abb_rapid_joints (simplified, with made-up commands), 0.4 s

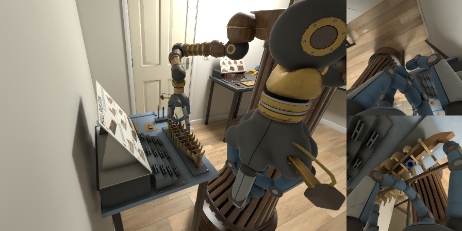R joints 73 83 -111 141 73 -74 -110, 421 -233 122, 0 16 -99, -100 0 0, 0, tips 0 -8 161, 116 0 177, 2 9 162, -117 0 177. L joints 73 94 -79 114 98 -99 -117, 581 411 357, -1 0 -100, 94 35 -1, 6, tips 0 18 169, -25 0 113, -1 -7 177, 15 0 151. Torso joints 378. Base. Camera 812 545 645, -36 -80 -49, -92 39 4
T_ROB_R: MoveAbsJ [72.7,83.4,-110.6,141.1,73.0,-73.6,-110.0], v10, fine, tool0;
T_ROB_R: g_MoveTo 0.0;
T_ROB_R: Set_thumb [0.0,-8.2,161.2];
T_ROB_R: Set_index [116.2,0.1,176.9];
T_ROB_R: Set_middle [1.6,8.9,162.2];
T_ROB_R: Set_ring [-116.7,0.0,176.8];
T_ROB_L: MoveAbsJ [72.8,93.9,-78.8,114.4,98.3,-98.9,-117.1], v10, fine, tool0;
T_ROB_L: g_MoveTo 5.6;
T_ROB_L: Set_thumb [0.0,17.8,168.8];
T_ROB_L: Set_index [-25.2,0.1,113.0];
T_ROB_L: Set_middle [-0.5,-7.4,177.4];
T_ROB_L: Set_ring [15.1,0.3,151.5];
Set_torso [377.9];
Set_base [0.0,0.0,0.0];

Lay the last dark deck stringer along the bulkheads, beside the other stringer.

T_ROB_R: MoveAbsJ [69.9,85.0,-109.6,141.5,73.7,-76.6,-106.8], v30, fine, tool0;
T_ROB_R: g_MoveTo 11.5;
T_ROB_R: Set_thumb [0.0,-17.8,163.3];
T_ROB_R: Set_index [139.9,0.1,162.2];
T_ROB_R: Set_middle [0.0,17.9,163.0];
T_ROB_R: Set_ring [-141.5,0.0,161.1];
T_ROB_L: MoveAbsJ [72.8,93.9,-78.8,114.3,98.2,-98.9,-117.2], v10, fine, tool0;
T_ROB_L: g_MoveTo 4.8;
T_ROB_L: Set_thumb [0.0,18.0,168.5];
T_ROB_L: Set_index [-26.3,0.0,113.5];
T_ROB_L: Set_middle [-0.4,-8.1,176.7];
T_ROB_L: Set_ring [17.5,0.3,149.2];
Set_base [-0.1,-0.2,0.0];
